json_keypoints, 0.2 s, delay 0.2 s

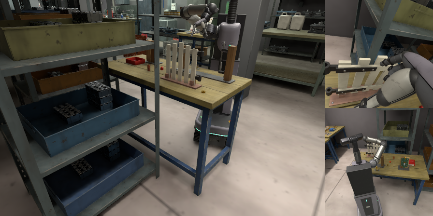R 559 -169 1107, 42 21 -88, 45 -89 0, 61, tips 13 -11 103, 13 89 104, 5 37 63, -9 33 56. Base. Camera 1888 38 1273, -84 -28 -46, -32 95 1
{"arm": {"points": [508.8, -194.3, 1213.2, 540.7, -132.8, 1107.2, 577.1, -204.9, 1107.2], "thumb": [12.7, -10.6, 103.2], "index": [13.1, 88.8, 103.9], "middle": [5.2, 36.7, 62.7], "ring": [-8.7, 33.4, 55.7]}, "base": [0.0, 0.0, 0.000]}

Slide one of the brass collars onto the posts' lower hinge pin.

{"arm": {"points": [508.0, -194.0, 1213.5, 540.1, -132.4, 1107.7, 576.6, -204.4, 1107.7], "thumb": [12.5, -10.3, 103.3], "index": [13.8, 89.0, 104.3], "middle": [5.3, 36.7, 62.6], "ring": [-8.7, 33.4, 55.6]}, "base": [55.0, 37.0, 0.132]}
